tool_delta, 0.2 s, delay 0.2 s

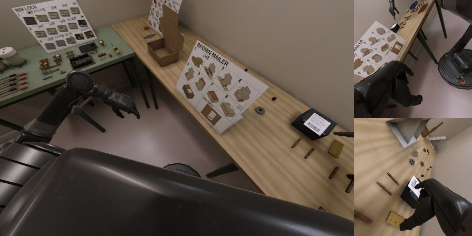R 717 468 153, 21 96 16, -63 0 78, 72, tips 16 -12 123, 15 106 124, 7 43 74, -10 40 66, -21 39 60. L -220 471 285, -1 100 0, -100 0 6, 40, tips 15 -9 124, 15 -85 125, 7 -43 74, -10 -40 66, -21 -39 59. Base. Head 14 59. Camera 594, 0 86 51, 100 0 0

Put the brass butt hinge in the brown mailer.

R500500500500500500499t500500500i500500500m500500500r500500500l500500499 L500500500500500500501t500500500i500500500m500500500r500500500l500500500 B489456528 E500500
